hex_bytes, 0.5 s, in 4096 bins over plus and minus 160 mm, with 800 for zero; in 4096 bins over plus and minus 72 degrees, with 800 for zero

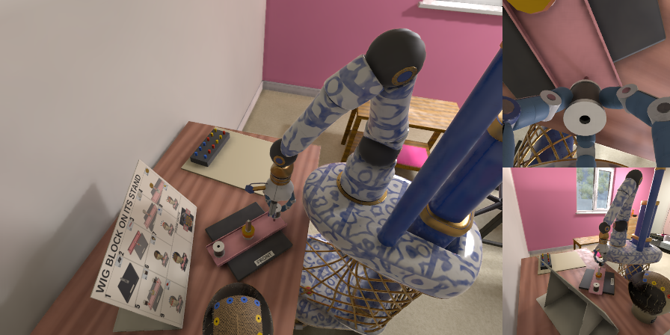R 97 734 533, 0 100 0, 37 0 93, 28, tips 0 -22 145, 19 11 145, -19 11 146. Base. Camera 823, 2 71 70, 100 -2 0

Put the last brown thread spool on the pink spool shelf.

8098118BB80B810802E8080080080080E7F3802800800800800800800
